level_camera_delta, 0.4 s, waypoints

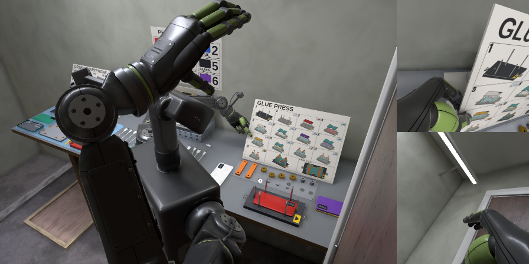R 26 150 441, 72 39 57, 32 -92 22, 96, tips 15 -12 123, 21 106 124, 4 106 125, -13 107 122, -28 104 102. L 222 809 1173, 49 57 -66, -42 -50 -75, 0, tips 16 -37 125, 24 -51 126, 6 -51 125, -10 -43 56, -22 -42 51. Base. Camera 920, -2 55 83, 100 4 0

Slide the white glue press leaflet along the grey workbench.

R501500501499500501500 L500501500500499500529t500521499i500482500m500478500r500500503l500501504 B500500500
